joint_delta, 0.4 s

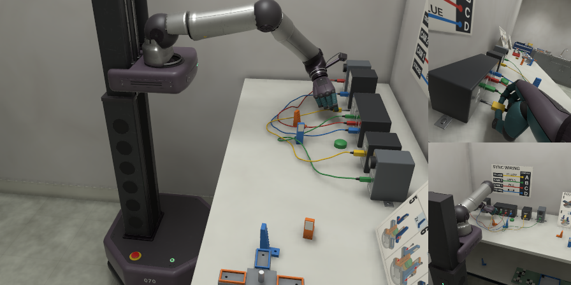R joints 2 80 45 70 75 -92 -15, 667 55 37, 40 -25 -88, -2 -96 26, 4, tips 18 33 107, 19 58 109, 7 45 63, -11 42 56, -22 42 51. Torso joints 716. Base. Camera 478 -1340 718, -16 85 -51, 99 17 -3

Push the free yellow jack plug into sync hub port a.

R485515496440499511463497t503517490i504482488m500500500r500500500l500500500 B500500500
